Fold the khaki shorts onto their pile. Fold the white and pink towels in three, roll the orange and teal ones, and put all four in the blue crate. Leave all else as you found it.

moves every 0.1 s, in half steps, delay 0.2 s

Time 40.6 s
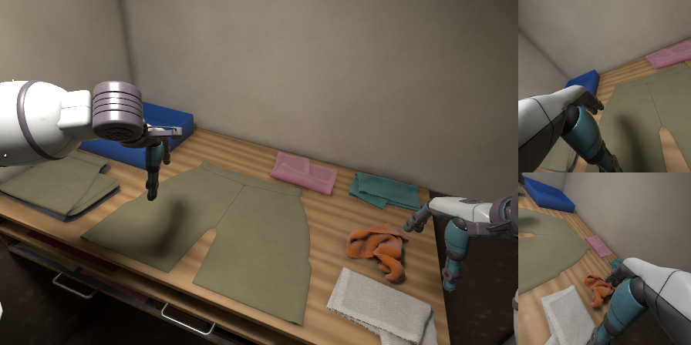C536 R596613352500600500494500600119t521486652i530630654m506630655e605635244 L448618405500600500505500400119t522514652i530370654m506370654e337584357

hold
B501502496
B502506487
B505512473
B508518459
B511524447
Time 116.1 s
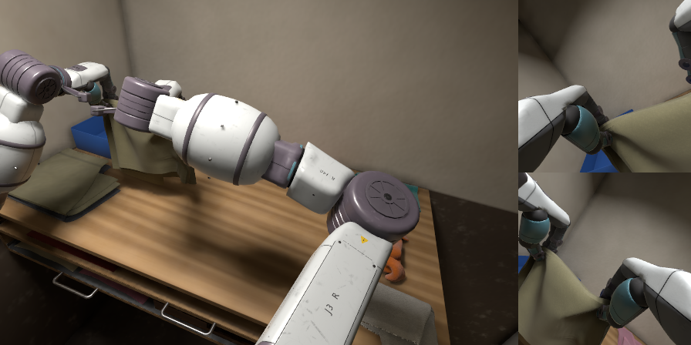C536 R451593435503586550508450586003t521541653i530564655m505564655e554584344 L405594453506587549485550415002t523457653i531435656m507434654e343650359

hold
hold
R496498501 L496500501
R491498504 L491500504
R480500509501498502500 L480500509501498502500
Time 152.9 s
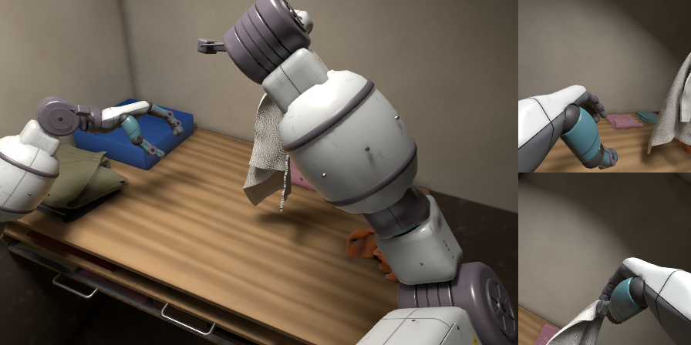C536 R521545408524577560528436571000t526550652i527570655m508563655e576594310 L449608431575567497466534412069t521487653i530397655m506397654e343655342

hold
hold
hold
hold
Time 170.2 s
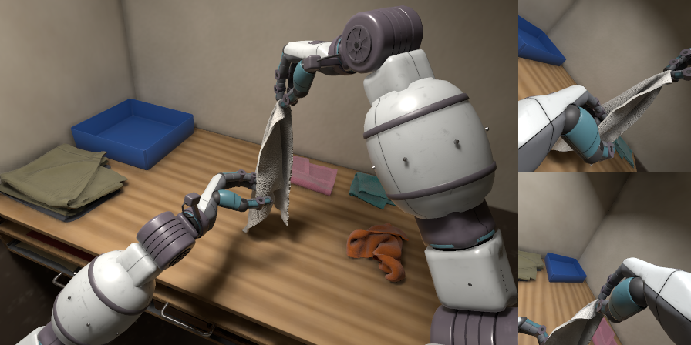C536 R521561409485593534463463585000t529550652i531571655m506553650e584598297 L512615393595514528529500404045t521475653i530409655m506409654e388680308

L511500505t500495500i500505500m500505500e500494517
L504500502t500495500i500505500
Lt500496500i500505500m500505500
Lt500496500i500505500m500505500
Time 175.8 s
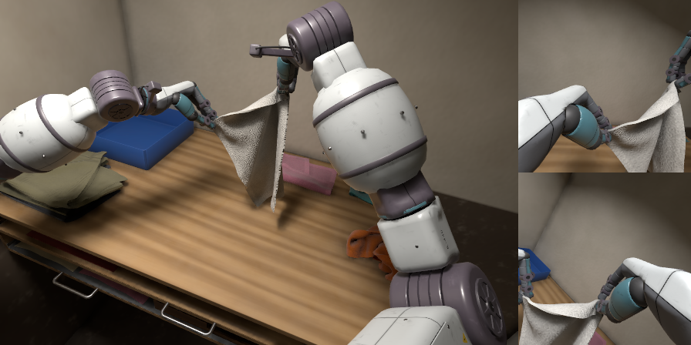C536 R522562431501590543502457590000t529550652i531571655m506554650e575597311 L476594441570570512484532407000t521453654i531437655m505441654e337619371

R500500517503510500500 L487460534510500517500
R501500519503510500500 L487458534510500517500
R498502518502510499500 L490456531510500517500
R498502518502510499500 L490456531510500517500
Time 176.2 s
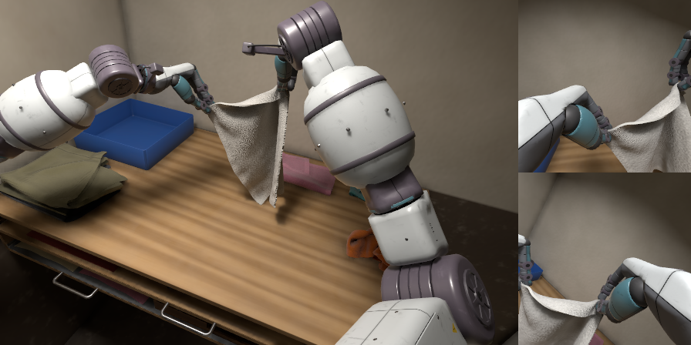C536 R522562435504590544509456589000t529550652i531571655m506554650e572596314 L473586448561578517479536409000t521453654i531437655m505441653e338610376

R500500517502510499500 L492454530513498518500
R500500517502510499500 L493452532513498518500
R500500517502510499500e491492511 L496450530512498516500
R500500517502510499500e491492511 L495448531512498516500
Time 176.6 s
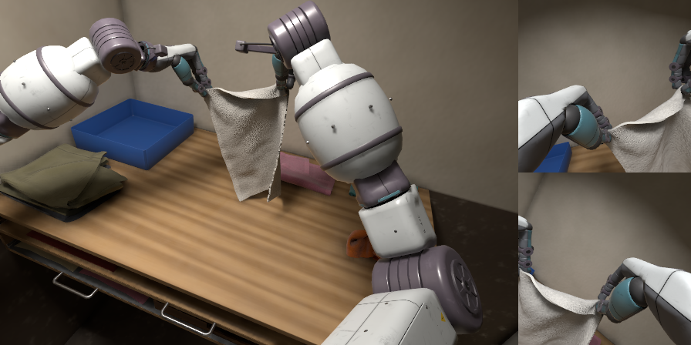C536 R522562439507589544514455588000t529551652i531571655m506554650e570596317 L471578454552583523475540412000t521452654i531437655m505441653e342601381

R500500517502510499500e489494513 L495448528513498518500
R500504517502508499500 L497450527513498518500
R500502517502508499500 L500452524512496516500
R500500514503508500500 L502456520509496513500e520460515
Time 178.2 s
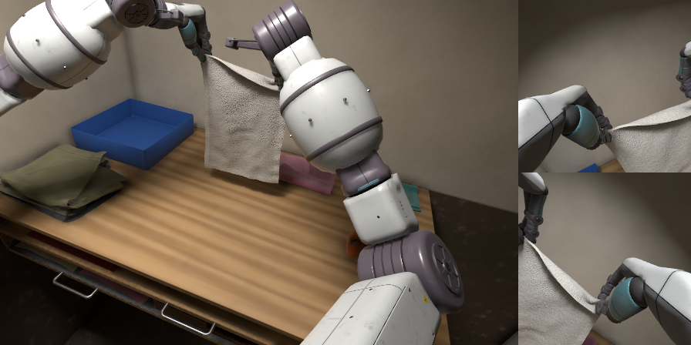C536 R522563446513588545525453585000t528551652i531571655m506554650e565594323 L469558466530588538468547418000t521452654i531437655m505440654e352584389

hold
hold
hold
hold
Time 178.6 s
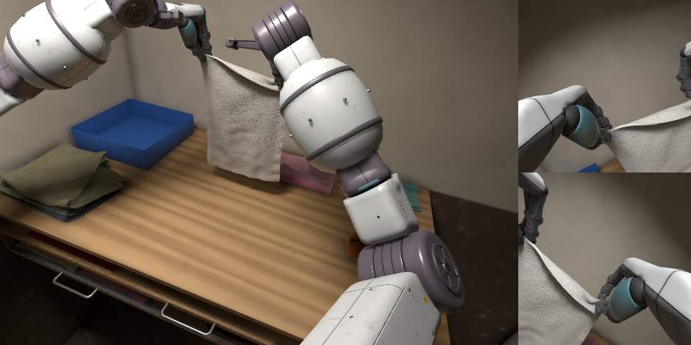C536 R522563446513588545525453585000t528551652i531571655m506554650e565594322 L469558466530588538468547418000t521452654i531437655m505440654e352584389

hold
hold
hold
hold
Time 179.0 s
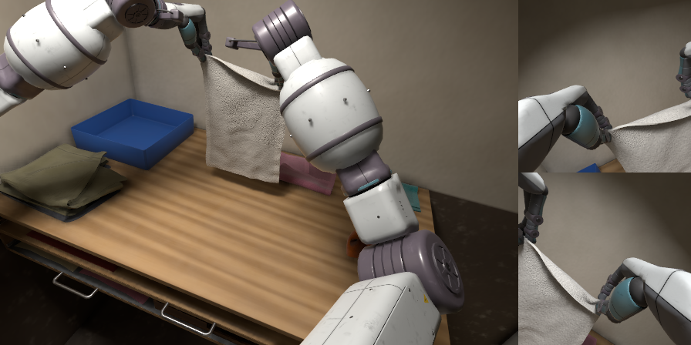C536 R522563446513588545525453585000t528551652i531571655m506554650e565594322 L469558466530588538468547418000t521452654i531437655m505440654e352584389

hold
hold
R502502506 L502504506
R504504517502502499500 L506508515503500500500
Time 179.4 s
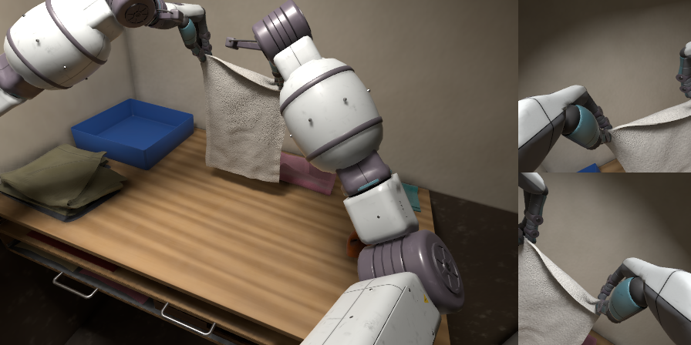C536 R522563446513588545525453585000t528551652i531571655m506554650e565594322 L469558466530588538468547418000t521452654i531437655m505440654e352584389

R509510530 L512516528504498502500
R512518538502502499500 L515522538504498502500
R514524544 L518528543505498504500
R513526542504500499500 L517534542505498504500
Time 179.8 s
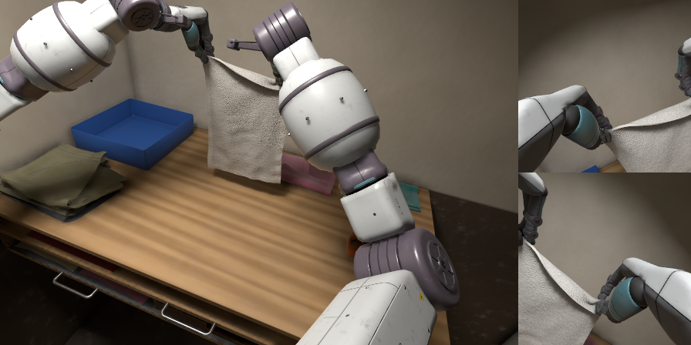C536 R523564449514588545525453585000t528551652i531571655m506554650e564594324 L470559469529587539468548418000t521452654i531437655m505440654e353585390

R511528536504500499500 L515534536505498504500
R510530527504502499500 L512536528504496502500
R507532520e499512498 L510536517504498502500e504512499
R503534515 L506540513
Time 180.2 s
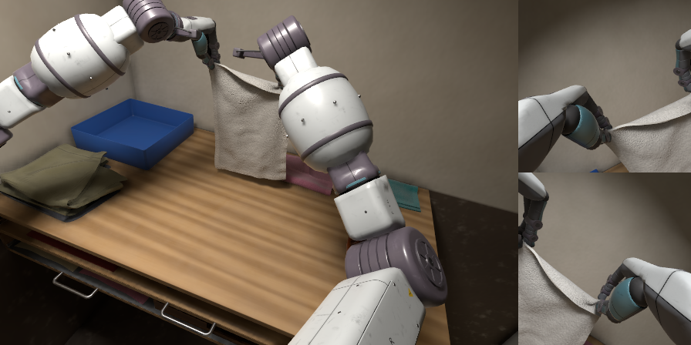C536 R526570458514587546525451584000t528551652i531571655m506554650e561596325 L474567479526587542468549419000t521452654i531436655m505440654e358587391

R502536506 L499540506
R498538497 L499542496
R495544486 L494544487
R491546477 L492544479
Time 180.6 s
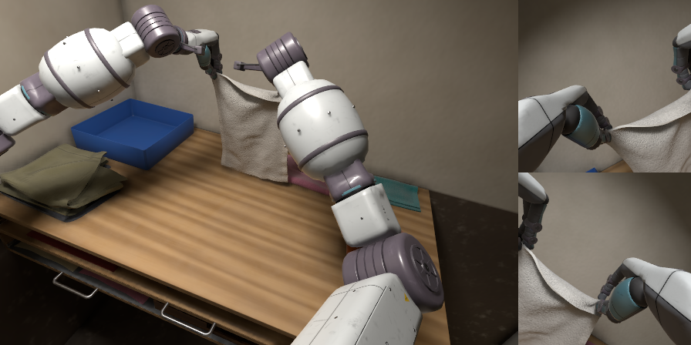C536 R527577461515587547526450583000t528551652i531571655m506554650e561599325 L475575481525587543468550419000t521452654i531436655m505440654e358590390

R490544473 L489544474
R490542473 L489542474e472520485
R489540474 L490540473e474516487
R488540472 L490538473
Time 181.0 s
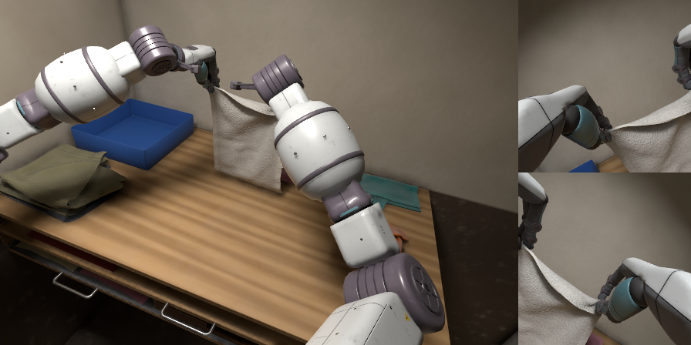C536 R525586456515587548526450583000t528551652i531571655m506554650e562606320 L473585476525586544468550419000t521452654i531436655m505440654e354596387

R488538469497500500500e509520479 L488538472498500501500
R488536469496500501500e511516480 L488536469497500502500
R487532468496500501500e509516481 L487534468497500502500
R486538466494500502500e506522481 L486536466494500502500
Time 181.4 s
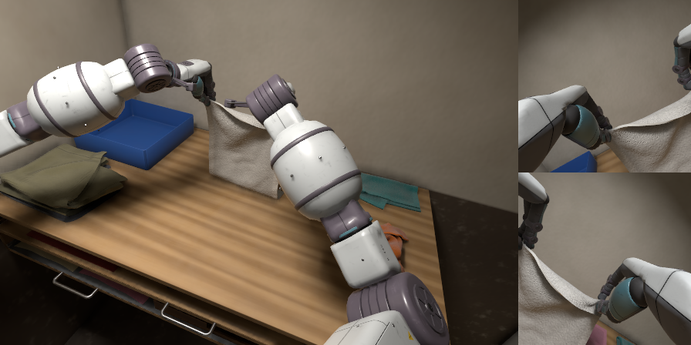C536 R523594450515587547526451583000t528551652i531571655m506554650e564612315 L471593470525587543468549419000t521452654i531436655m505440654e349600384

R486532466494500502500e506518481 L486532466494500502500
R486530466494500502500e506516481 L486530466495500503500
R485534464494500502500e505518479 L486536466495500503500
R487534465494500502500 L487534465494500502500
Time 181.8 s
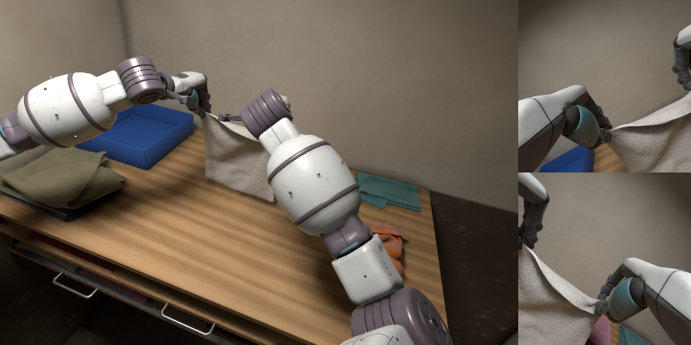C536 R520602443514589544526454585000t528551652i531571655m506554650e565616311 L468600463524588541468547418000t521452654i531436655m505440654e344603382

R487532465494500502500 L486532463492500503500
R487532465492500503500 L486532463492500503500
R485532464492500503500 L486532466492500503500
R485532464492500503500 L486534466492500503500
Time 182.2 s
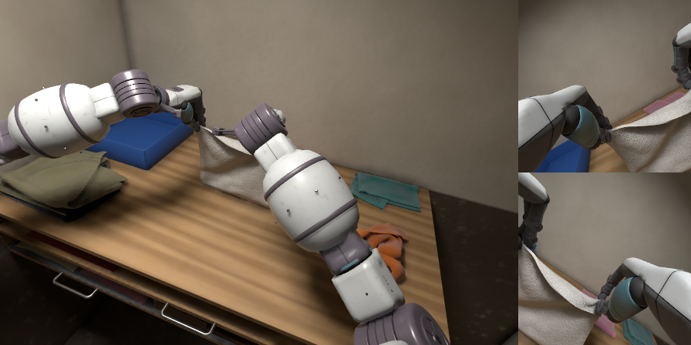C536 R517609435513590541527457586000t528551652i531571655m506554650e566620307 L465607455522590537467543416000t521452654i531436655m505440654e339605379

R486534466492500503500 L486534466494500502500
R487534468494500502500 L487534468494500502500
R487534468493500500500e506510484 L487534468492500503500e481502491
R487534468491500501500e505508487 L487532468492500503500e483500493
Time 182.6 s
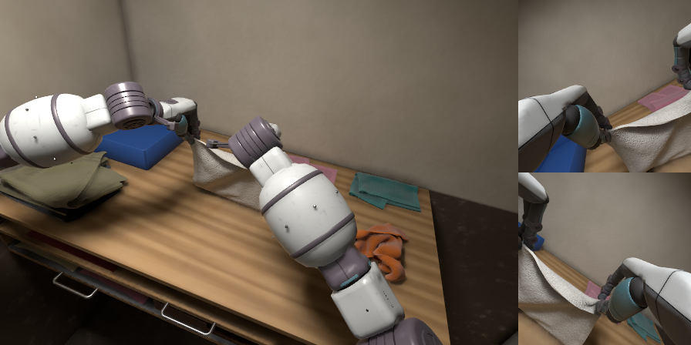C536 R514616428511593536527462588000t528551652i531571655m506554650e567624303 L462614448521592533466538414000t521452654i531436655m505440654e335608376

R487534468492500503500e504510485 L487534468493500505500e483502490
R487536468492500503500 L487538468491500504500
R487532468491500501500 L488534469491500504500
R487534468490500503500 L489532466491500504500
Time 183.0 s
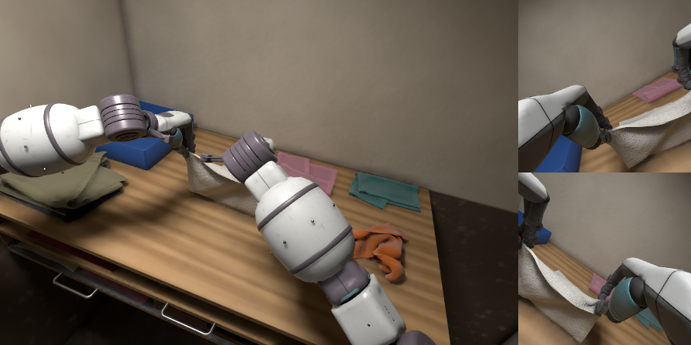C536 R511623422510594532528466590000t528551652i531571655m506554650e568627299 L459621442519594529466534412000t521452654i531436655m505440654e331609373

R487534468491500504500 L489534466491500504500
R487534468491500504500 L487534468491500504500
R487534468490500503500 L488534469491500504500
R487534468488500504500 L486536470491500504500
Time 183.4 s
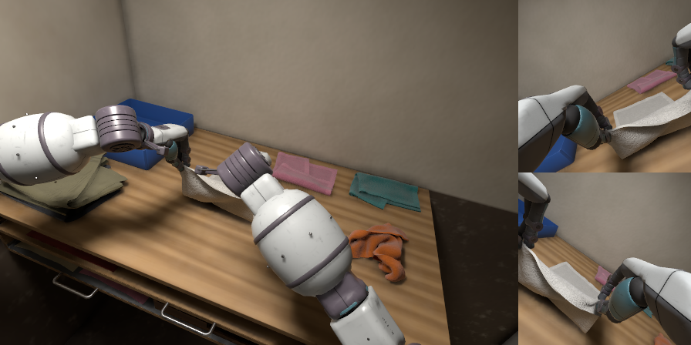C536 R508630414508596526529473592000t528550652i531571655m506554650e568630295 L457629434516596522465527410000t521452654i531436655m505440654e328610371

R488532469488500504500 L487534468491500504500
R488534469488500504500 L487534468488500504500
R487534468490500503500e499508488 L488534469488500504500e490498493
R487534468490500503500e502506489 L488534469489500505500
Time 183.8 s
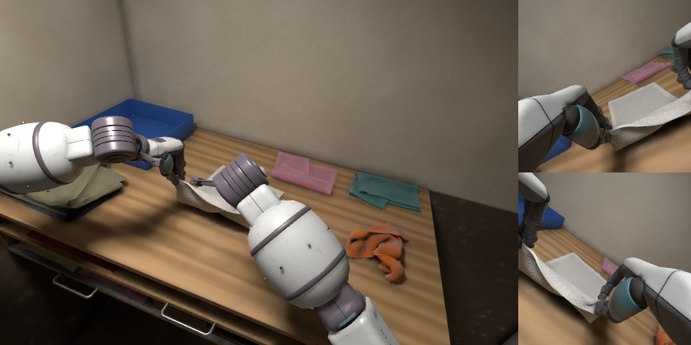C536 R506638407506598519529481594000t528550652i531571655m506554650e568633292 L454636427514598516464520409000t521452654i531436655m505440654e326612368

R488530472490500503500 L488530472489500505500
R490528475490500503500 L490528475491500504500
R493518483492500503500 L494518485494500502500
R496512491 L496512488496500501500
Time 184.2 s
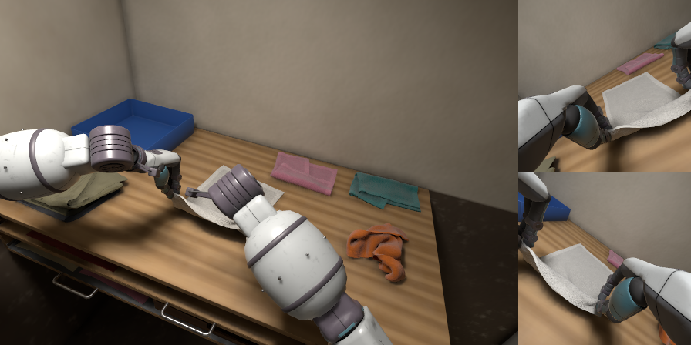C536 R503645400504599511529488595000t528550652i531571655m506554650e568635290 L451643420511599508464512407000t521452654i531436655m505440654e323612366

R498506497497500502500 L498506494497500502500
R499502498
hold
hold
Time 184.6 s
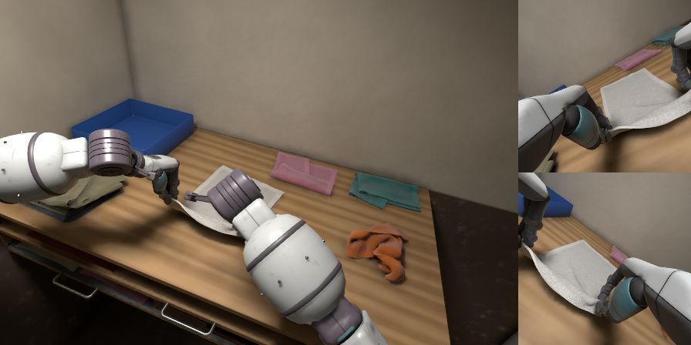C536 R502647398502600508530491595000t528550652i531571655m506554650e567636288 L450645418510599506464509407000t521452654i531436655m505440654e323613366

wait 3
L499498498
R499500498 L498496497
R498502497 L497494495
R497502495 L496490491
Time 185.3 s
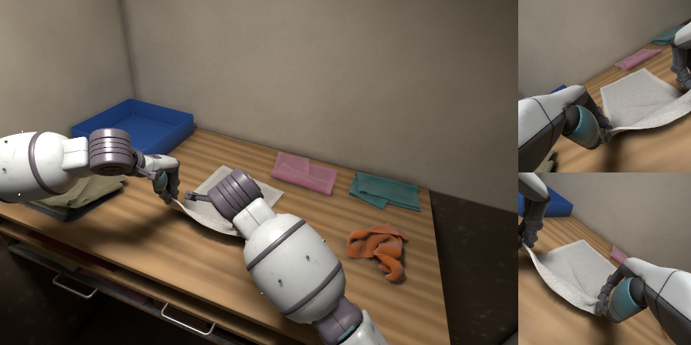C536 R502647398502600508530492595000t528550652i531571655m506554650e567636289 L450645418509599506464509407000t521452654i531436655m505440654e323613366

R497504495 L494488487
R498504494 L494486485
R497504492 L494486485
R495504493 L492486486
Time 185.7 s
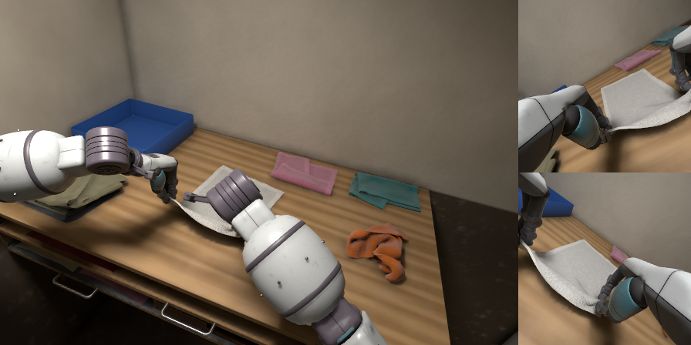C536 R502647397502600508530492595000t528550652i531571655m506554650e567637288 L450644416509599506464509407000t521452654i531436655m505440654e322612365

R497504495 L494488487
R497504495 L495490489
L495492493
R499502498 L498494497
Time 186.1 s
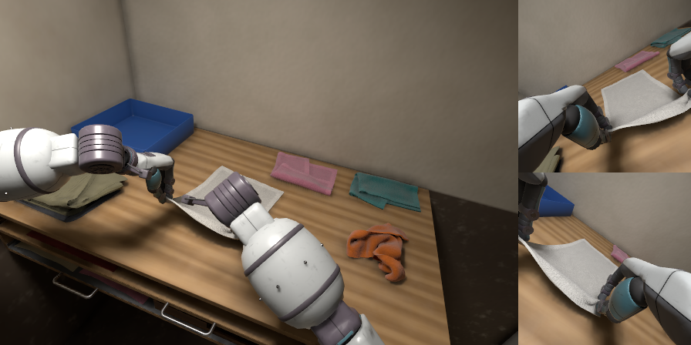C536 R501648396502600508530492595000t528550652i531571655m506554650e567637287 L448641413510599506464509407000t521452654i531436655m505440654e320611365

hold
hold
hold
R501498502 L501500502
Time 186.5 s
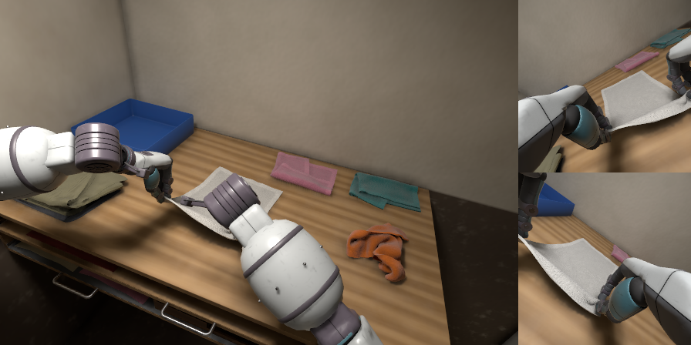C536 R501649395502600508530492595000t528550652i531571655m506554650e567638287 L447639412509599506464509407000t521452654i531436655m505440654e320610365

R501498502497502500500 L503500508497502500500
R503498505 L507500517
R504500509496502501500 L508500526496502501500
R506500513494504502500 L512502531494504502500e519492516
R506498515492504503500 L513502535492504503500
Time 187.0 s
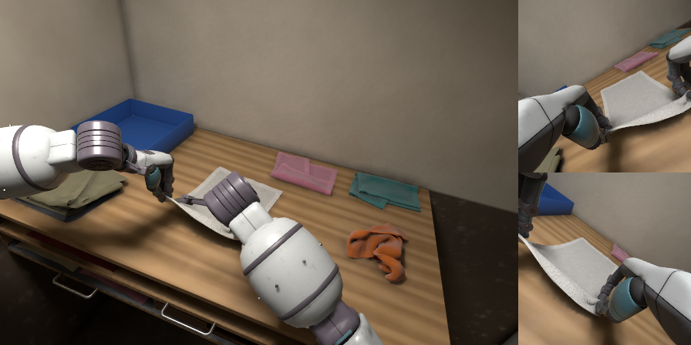C536 R501648396502600507530493595000t528550652i531571655m506554650e567637288 L448639414510599504463508407000t521452654i531436655m505440654e321610365

R506498515492504503500 L514504534492504503500
R506498515492504503500 L514504534492504503500
R509498516491502504500 L513504532492502506500
R509500516491502504500 L513504532491502504500
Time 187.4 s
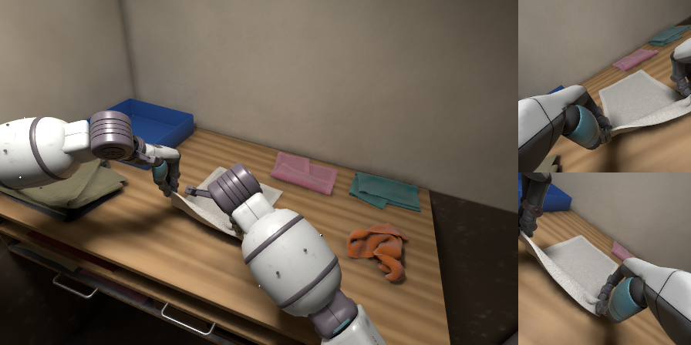C536 R502648398501600502533498594000t528550652i531571655m506554650e565636291 L451640420508600499461502408000t521452654i531436655m505440654e325609369

R510502517490502503500 L513506532492502503500
R508502519490502503500 L512510531491502504500
R508504519491502504500 L512514528492502506500
R509510520491502504500 L512518528492502506500
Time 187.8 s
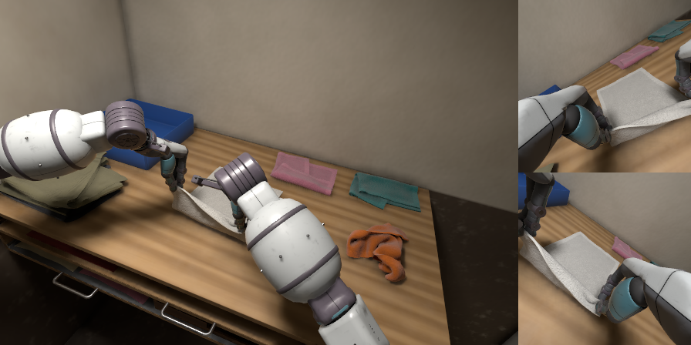C536 R503648401498600496534504594000t528550652i531571655m506554650e563635295 L453641426505600493459496409000t521452654i531436655m505440654e331610373

R511516519489502505500i498476490 L513522525489502505500
R512516521489502505500e494490516 L511524526490500507500
R509518520488500504500 L514526527490500507500
R511516522490500503500i492478490 L514526527490500507500
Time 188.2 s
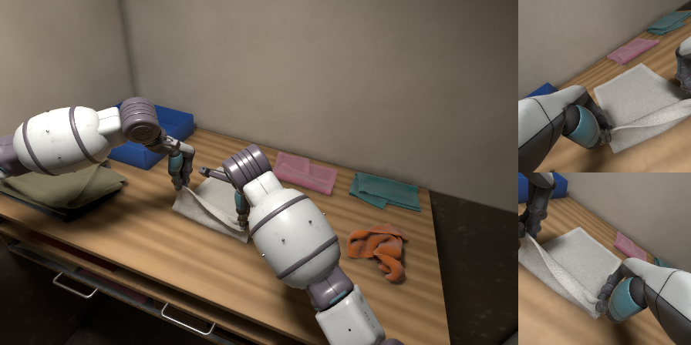C536 R505650405495599487536514592000t529550652i532571655m506554650e561634299 L456645432500599485458487410000t521452654i531436655m505440654e338610376

R509518520489500505500t502525488m500498500 L513526525489502505500
R511518519489502505500 L513524525489502505500
R509516520491500504500i497476489 L514522527490500507500
R509514520491500504500 L514522527490500507500
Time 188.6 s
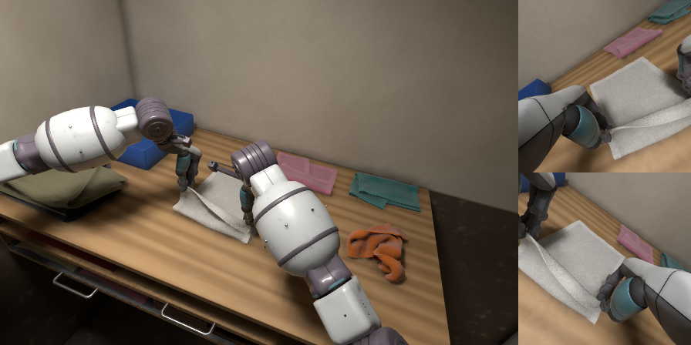C536 R507654409493598480535522591000t521557650i534569655m506553649e560632303 L458650437496598478458479412000t521452654i531437655m505440654e346611379

R511514519489500505500i500474489 L512522528492500506500
R511514519489500505500 L512520528492500506500e538492515
R509514520491500504500 L513522525490500507500
R508512519490500503500 L513520525490500507500
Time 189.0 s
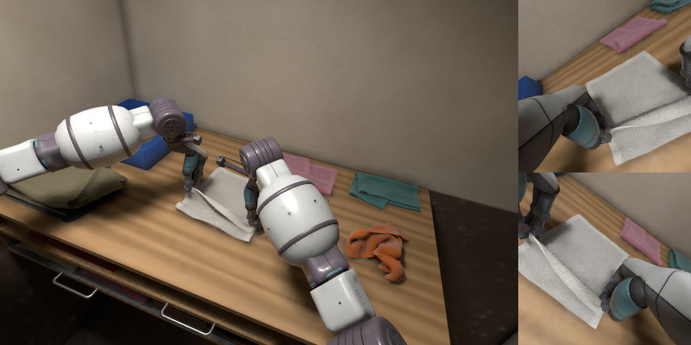C536 R509657413489595471535531588000t519558650i527573656m505554650e557631307 L461655443491595470459469414000t521452654i531437655m505440654e354611382

R509512516490500503500 L512520524492500506500
R508510514492500503500 L511516522493500505500
R505508511 L509512516495500503500
R505506507498500501500 L506506508
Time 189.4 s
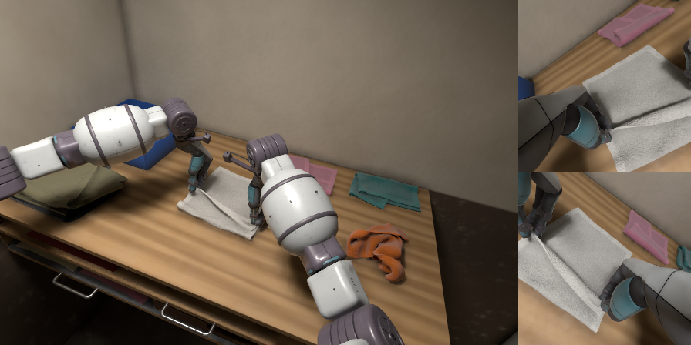C536 R511660417486592463533540586000t520558650i527573656m505553650e554629312 L463659448487592463461461417000t521452654i531437655m505440654e363610385

R501502502497500500500
R500500500 L498502501500500500500
R498500501500500500500
L500502500
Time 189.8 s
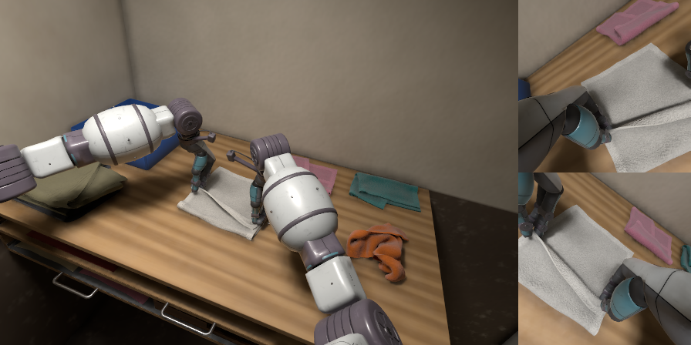C536 R512661418485591461533542585000t520558650i527573656m505553650e553629313 L465661450485591460461458418000t521452654i531436655m505440654e367610386

R502500499
hold
hold
hold
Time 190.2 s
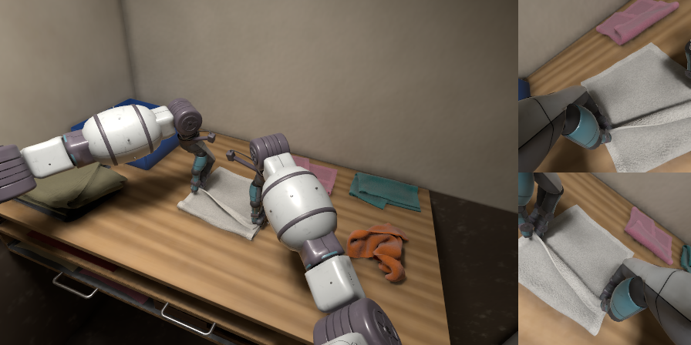C536 R512661418485591461533542584000t520558650i527573656m505553650e553629313 L464661450485591460461458418000t521452654i531436655m505440654e367610386

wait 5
R500500503t505515493i502480492m501502501 L501498502t504472488i498518492m501502497
Rt502492501i503497497m500519505 Lt502495496i499497498m501487500
R502498503t501474504i502513499m499531505 L501500504t501516500i499479500m501479501
Rt500467504i500515499m499531505 L500500503502500499500t500522500i498479500m501474501
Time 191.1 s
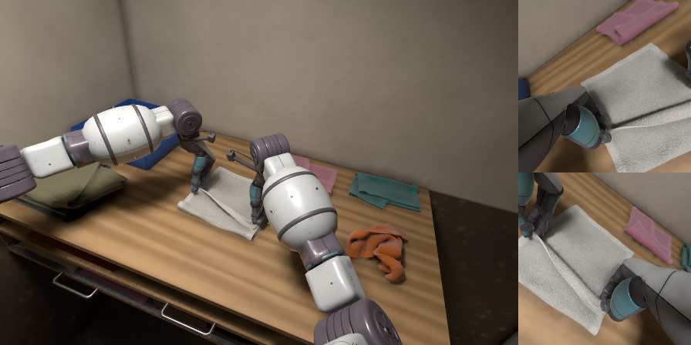C536 R512661418485591461533542584000t520558650i527573656m505553650e553629313 L464661450485591460461458418000t521452654i531436655m505440654e367610386

R500498503t499466504i500515499m500522503 L501498502t501526501i497476499
R500500503502500499500t500486501i500507500m501509500 Lt500512500i499490499m500490500
Rt500498500i500501500 L501500502t500502500i499497499
R502500503m500503500
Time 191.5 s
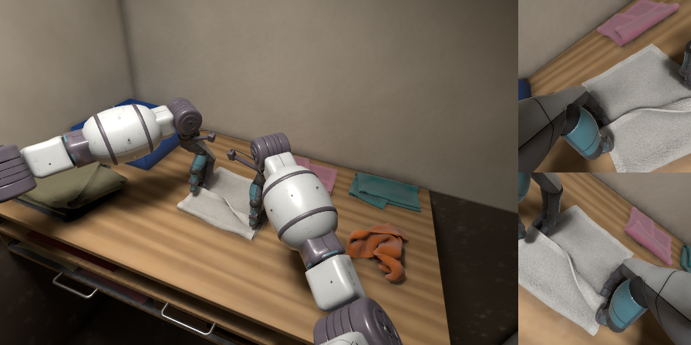C536 R512661419485591461533542584030t521534653i529585655m505582655e553629314 L465661451486591461461459418029t522467653i531418655m506417654e367610386

L502500503
Lm500501500
R501500502t500501500 L501498502
R502498503 L501498502502500499500
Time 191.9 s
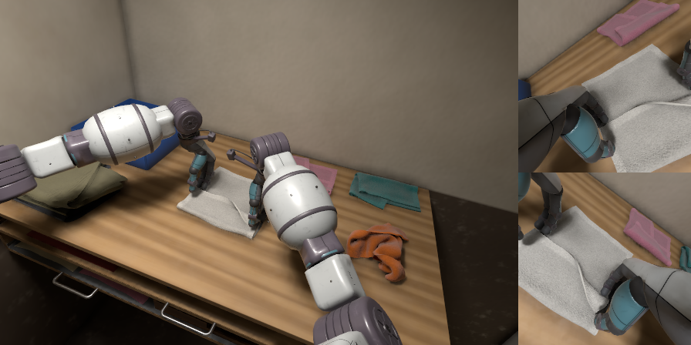C536 R512661419485591461533541585041t521527653i530588654m506588654e553628314 L465661451486591461461459418041t522473653i530412654m506411654e368610386

R501498504502500499500
L500500503
hold
L500500500
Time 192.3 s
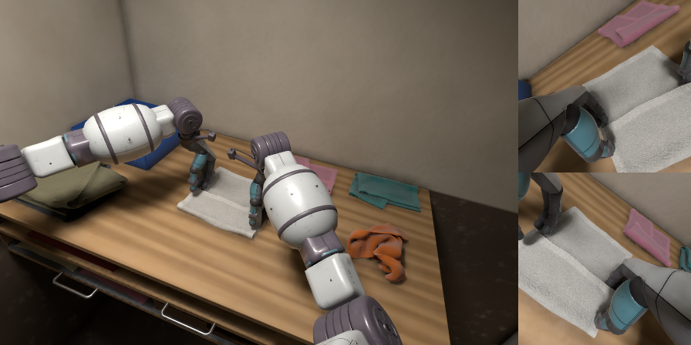C536 R513660420485591462533541585040t521528653i530588654m506588654e553628314 L465660452486591462461459417040t522472653i530412654m506412654e368610386

hold
L500500500
R502500503 L502500503
R504500509503500500500 L504498509503500500500
R508498519504502499500 L507496517506500498500
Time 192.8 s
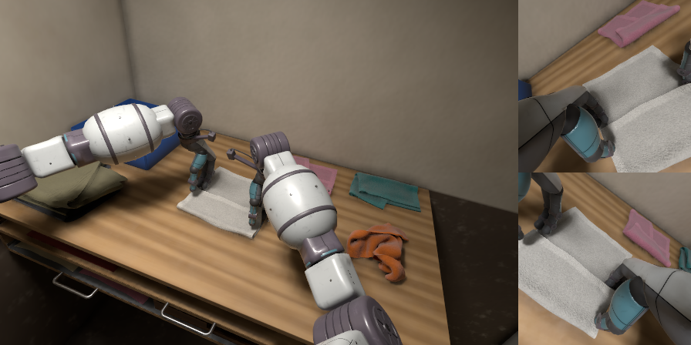C536 R513661420486591462533541585040t521528653i530588654m506588654e553628314 L465660452486591462461459417040t522472653i530412654m506412654e368610386

R511496526508502497500 L512492524509502499500
R514494534509502496500 L514492530509502499500
R515496538511502495500 L516490533510500497500
R518496539511502495500 L514492534512500496500
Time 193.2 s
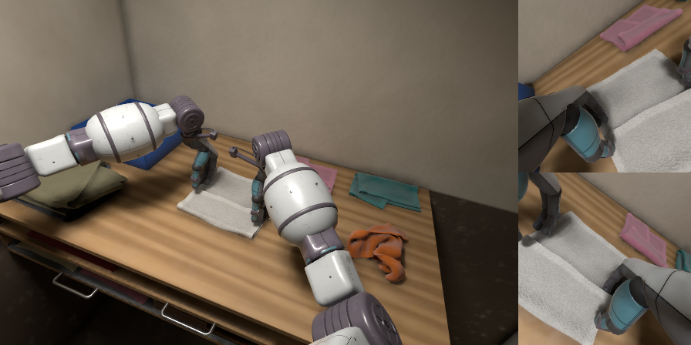C536 R514660425486593466535537586040t521528653i530588654m506588654e552627315 L467659456486593466460463416040t522472653i530412654m506412654e369609386

R518494539514502495500e503488508 L516492533514502495500
R519492538515502494500 L516492533515502494500
R519492538515502494500 L516492533515500494500
R517494537513502494500 L515492531515500494500
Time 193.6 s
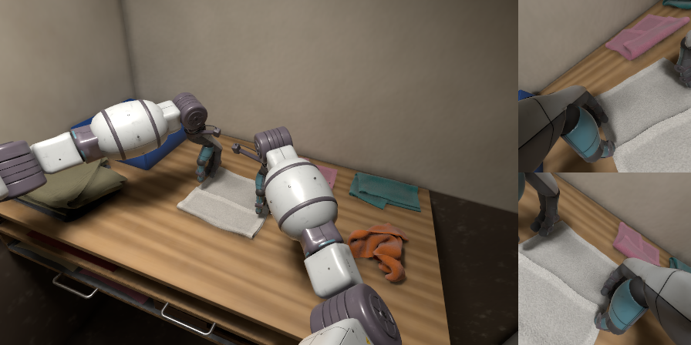C536 R518659434489596474537529588040t521528653i530588654m506588654e551625318 L470658464489596474459471414040t522472653i530412654m506412654e372608387

R518494539514502492500 L515494531515502494500e502494503
R517494537517502493500 L515494531515502494500
R517492537517502493500 L515494531514502492500
R518492536517504493500 L516494530516502491500
